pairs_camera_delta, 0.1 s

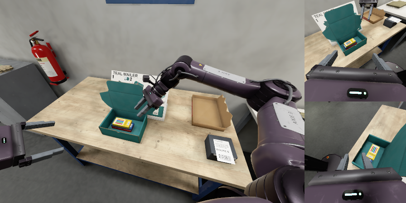R -65 45 543, -68 68 26, -35 -62 70, 41. L -339 121 394, 58 1 82, 63 64 -45, 110. Base. Head -21 41. Camera 633, 0 -75 -66

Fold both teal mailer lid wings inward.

R: position x=+1 y=+0 z=-1 rotation rx=-0.5 ry=-0.6 rz=+0.3 grip=-5 | L: position x=+0 y=+0 z=+0 rotation rx=-0.1 ry=+0.0 rz=+0.0 | base forward=+0 left=+0 turn_left=+0.0 | head pan=+0.1 tilt=+0.1
